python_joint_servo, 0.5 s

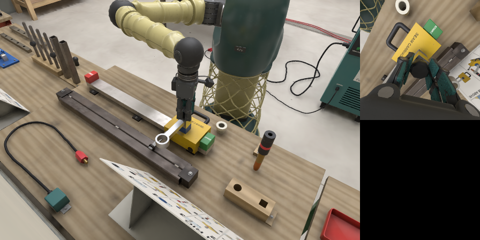R joints 104 34 88 92 101 95 -37, 792 -96 1027, 1 -1 -100, 100 10 1, 39. Torso joints 554. Base. Camera 1385 93 1611, -66 -24 -71, -35 94 1
arm.servo_j([1.814, 0.593, 1.530, 1.607, 1.762, 1.660, -0.649])
arm.gripper.move(0.039)
torso.move(0.554)
base.move(0.000, 0.000, 0.000)

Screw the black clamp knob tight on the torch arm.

arm.servo_j([1.859, 0.584, 1.462, 1.597, 1.805, 1.630, 0.362])
arm.gripper.move(0.026)
